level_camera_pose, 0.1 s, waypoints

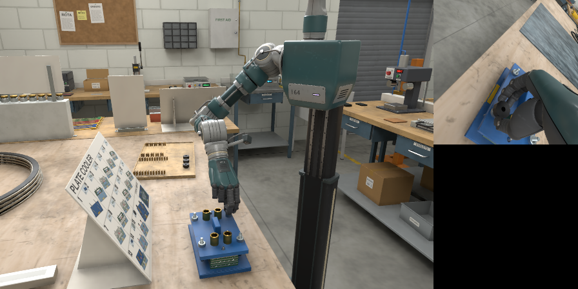R 32 454 786, -1 100 0, 29 0 -96, 22, tips 15 28 125, 24 65 126, 6 65 126, -10 43 57, -22 42 51. Base. Camera 545, 0 32 95, 100 0 0
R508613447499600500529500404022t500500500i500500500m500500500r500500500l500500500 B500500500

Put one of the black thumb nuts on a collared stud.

R508613447500600500486500401007t501508498i499493498m500496498r501499501l501499501
